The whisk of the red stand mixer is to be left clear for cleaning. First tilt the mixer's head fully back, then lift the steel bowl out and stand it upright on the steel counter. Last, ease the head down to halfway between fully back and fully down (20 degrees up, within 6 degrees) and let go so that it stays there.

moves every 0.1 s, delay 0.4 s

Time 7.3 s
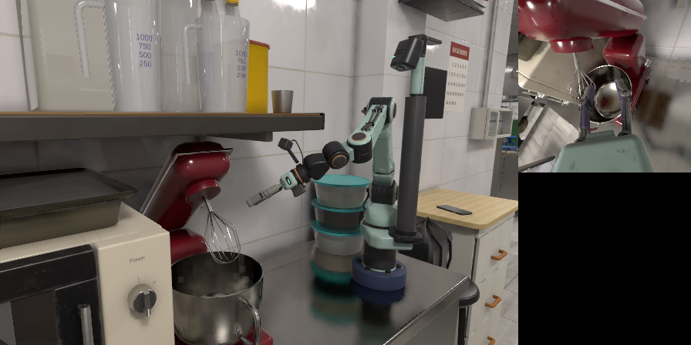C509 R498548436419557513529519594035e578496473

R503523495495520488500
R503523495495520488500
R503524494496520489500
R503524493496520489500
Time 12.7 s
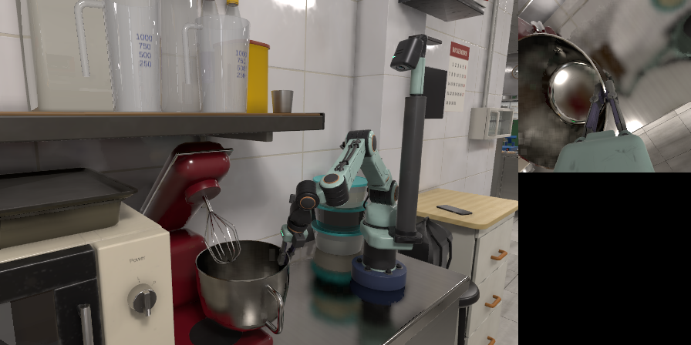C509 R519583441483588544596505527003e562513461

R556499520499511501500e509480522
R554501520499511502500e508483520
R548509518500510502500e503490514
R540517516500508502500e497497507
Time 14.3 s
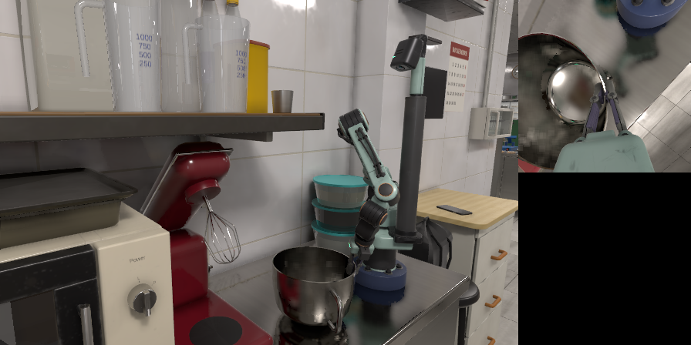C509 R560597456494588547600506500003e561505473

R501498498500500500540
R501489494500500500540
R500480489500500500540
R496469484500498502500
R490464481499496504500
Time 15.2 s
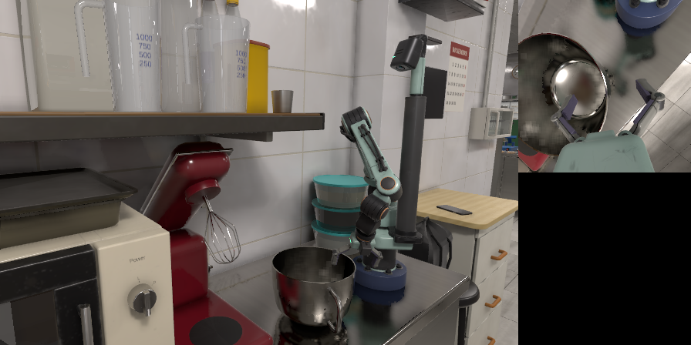C509 R560590452494588547600507501092e565502473

R447477489498483517500
R446476489499483517500
R446474487502483517500e507500495
R446472486505484517500e508503490
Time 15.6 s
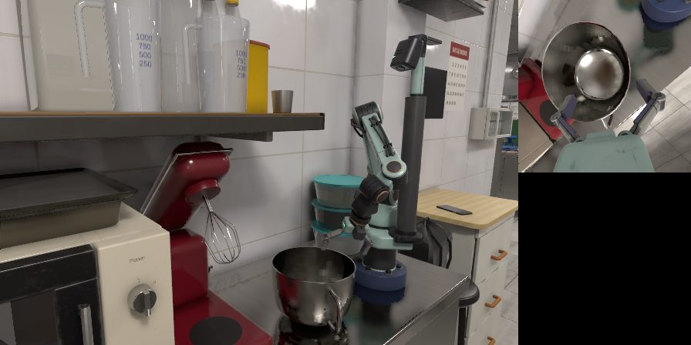C509 R547580447475587543597520515092e571499473

R447471484508484516500e509507484
R449470484511485515500e509510480
R451470483513487515500e508514476
R454469482515488515500e507518473
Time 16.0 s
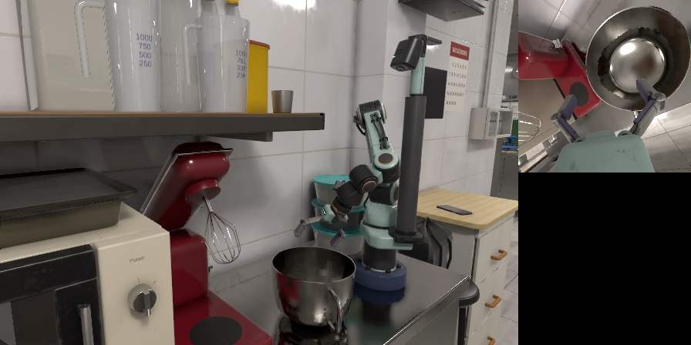C509 R528571443451580535586538533092e573499471

R456469482516489514500e505522472
R458469481517489514500e502524473
R459470482518490513500
R461471482518491513500
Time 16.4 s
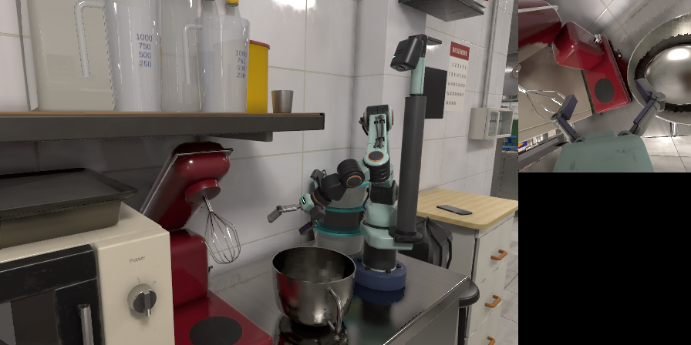C509 R511561438433565535572546552092e576503464

R462471482519492512500
R465472482519493512500
R470475484517494511500
R477480487513495509500
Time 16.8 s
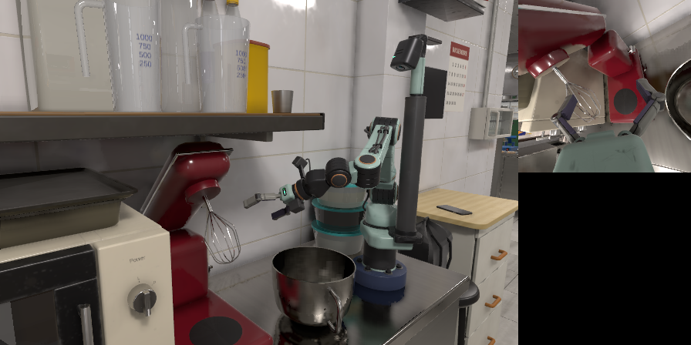C509 R496550432420546537557544569092e575512455

R486488492508497506500
R493494496504498503500
R497498498
hold
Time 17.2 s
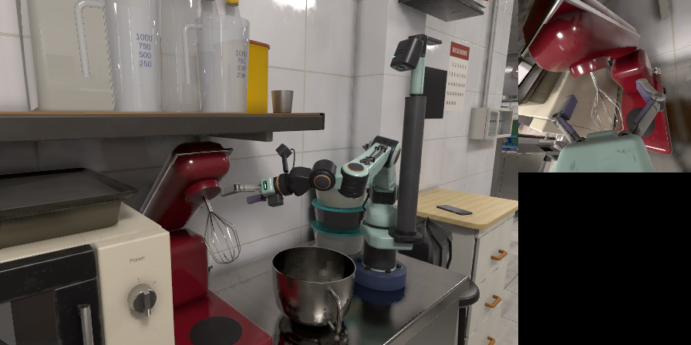C509 R484541426412527539546534582092e571524448

hold
hold
R491502504
R482504508
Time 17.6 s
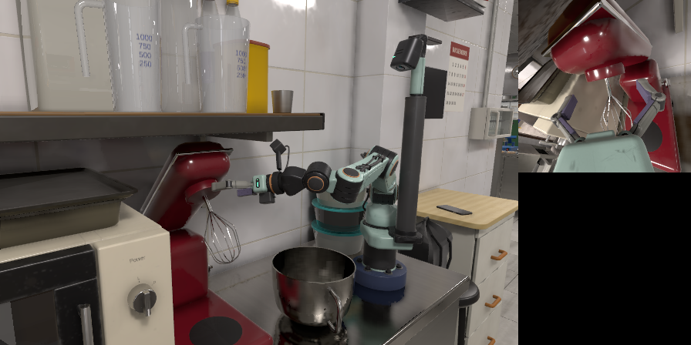C509 R481539425410522538543531585092e571527447

R474506511
R472506511
R472506512500501500500
R474506511
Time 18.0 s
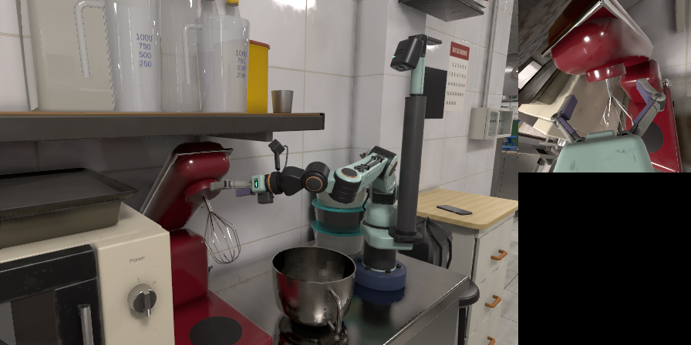C509 R479539426410522538543531585092e569527447

R482504507
R491502504
hold
hold
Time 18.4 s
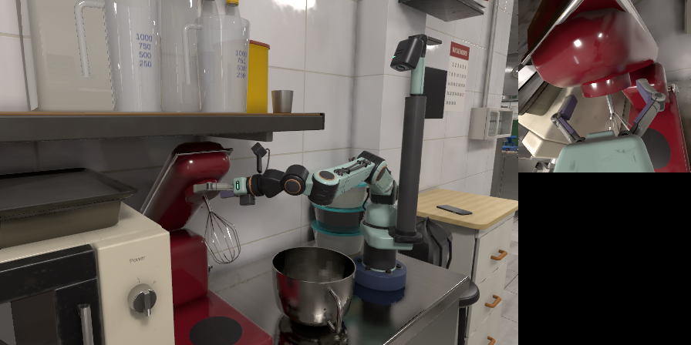C509 R469541430410522539544531584092e562531449

hold
R500500499500500500473
hold
hold
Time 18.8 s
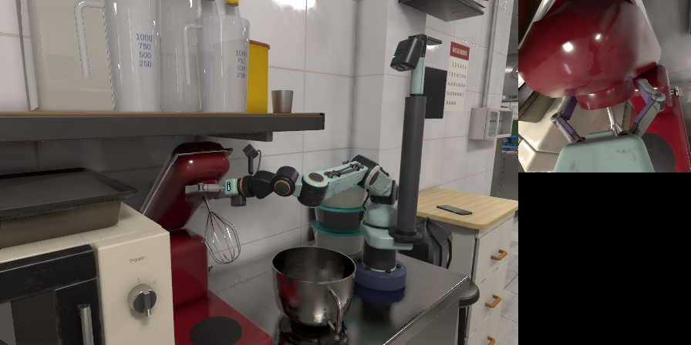C509 R467542431410522539544531584092e561532449

hold
hold
hold
R499500499500499501500
R500503497502499502500
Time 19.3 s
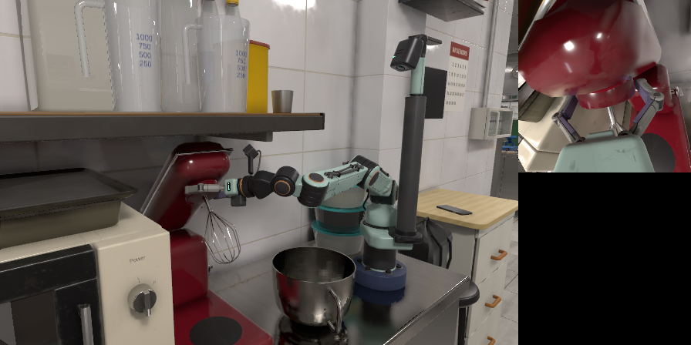C509 R467542431411522539545531584081e561532449

R502506495503499503500
R504512492506499505500
R505516491507499506500
R506520489509498507500
R507523489510498507500
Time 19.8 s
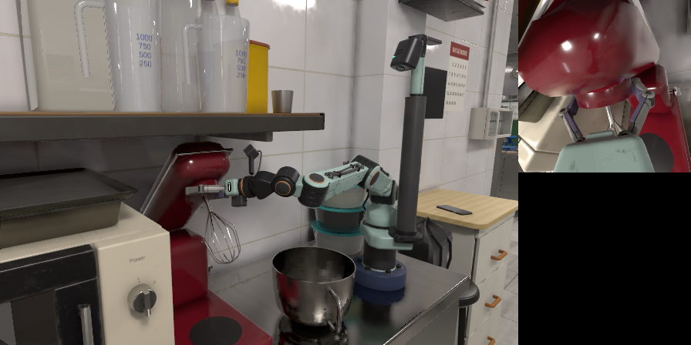C509 R468542431411521540545531584078e561533449

R506524489510498507500
R506524490510499507500
R505523491509499507500
R504521492509499507500
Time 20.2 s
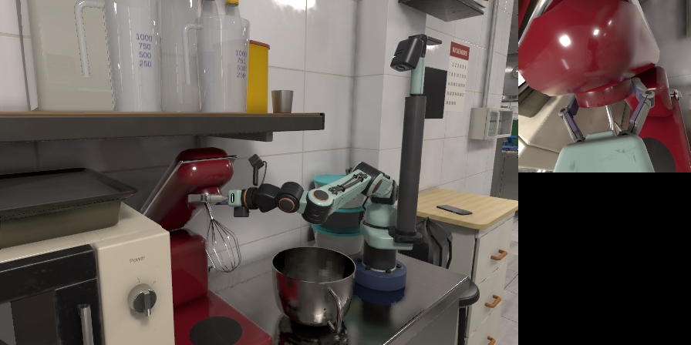C509 R469547429410511541543527586078e563539446

R503518494507499506500
R502515495506499504500
hold
R500505497502499501500
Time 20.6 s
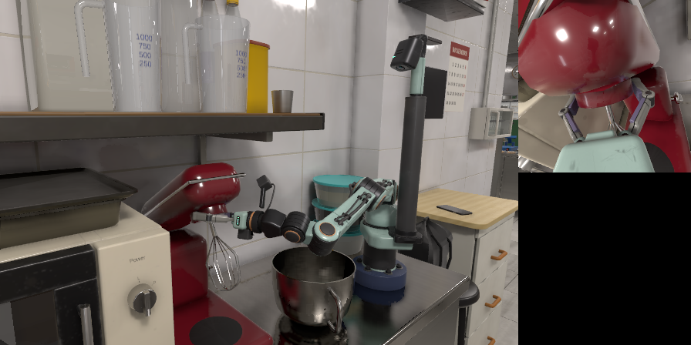C509 R472555426409498542540521589078e564549443

hold
R499501498
hold
hold
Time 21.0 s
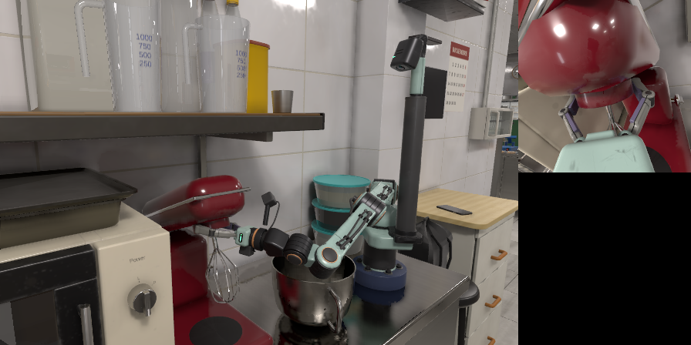C509 R473559425409491541539517590078e563554443

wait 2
R499500498500499500514
hold
R500500498
R502499497
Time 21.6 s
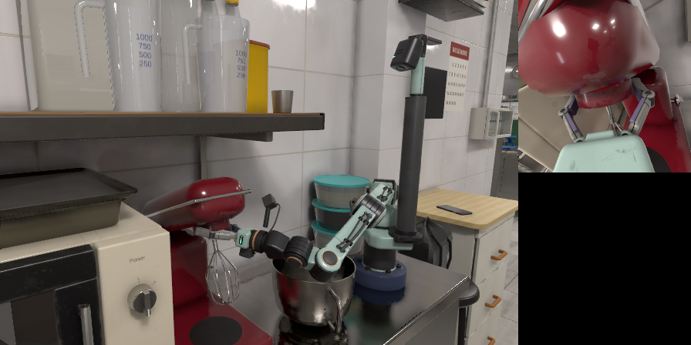C509 R473560425409491541539516590078e563555443

R511498495498497497500
R521498491497494494500
R533498485495490490500e525439501
R543498481494488488500e522436508
R549497478493487486500e517438515
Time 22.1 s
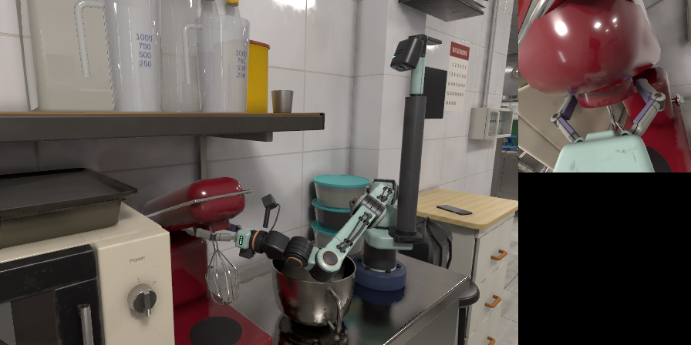C509 R473560424409491540539516591092e564553442

R550497478493487486500e515447518
R544497480494488488500e513458517
R537497484495490490500e509469514
R523498490
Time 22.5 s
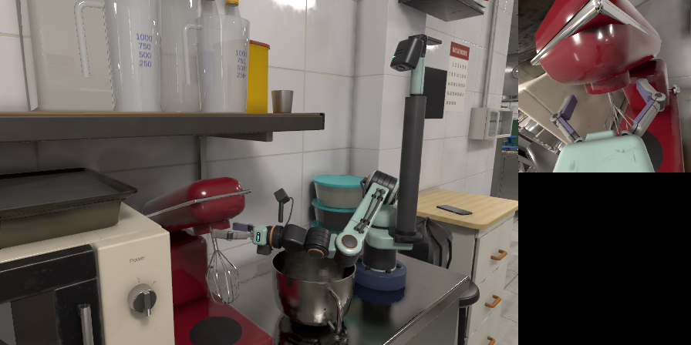C509 R484559419405504530530518594092e572532444

R511499496498498496500
hold
hold
R499500500500500500500
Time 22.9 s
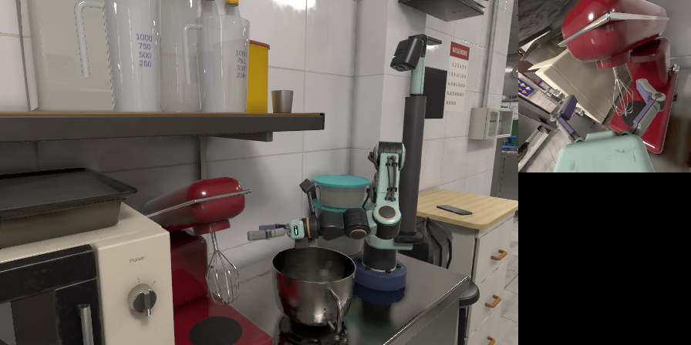C509 R499558412403519515519522596092e576520449

hold
hold
R500500500
hold
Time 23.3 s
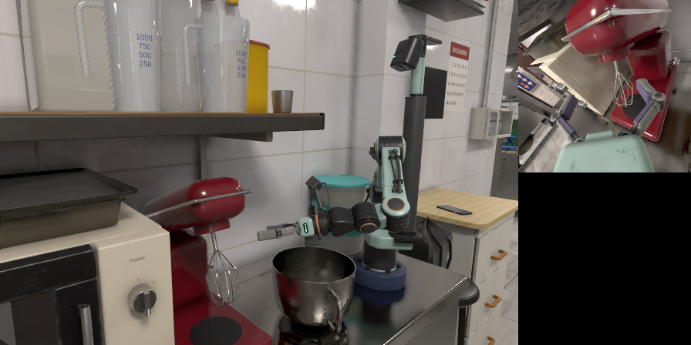C509 R501558412403521515519522596092e576519449

hold
hold
hold
hold
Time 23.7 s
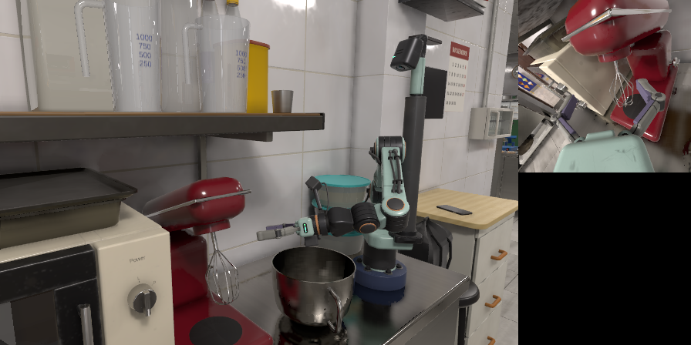C509 R501558412403521514519522596092e576519449

hold
hold
hold
hold
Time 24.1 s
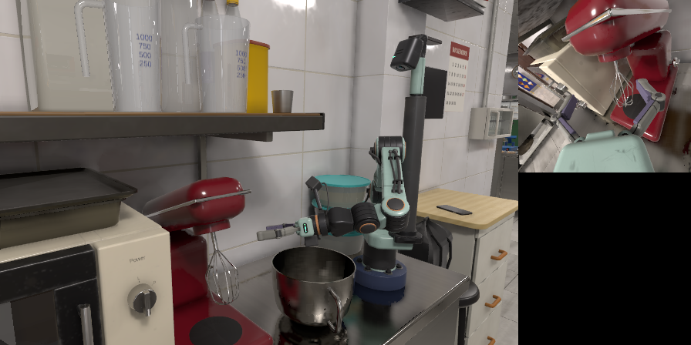C509 R501558412403521514519522596092e576519449

done
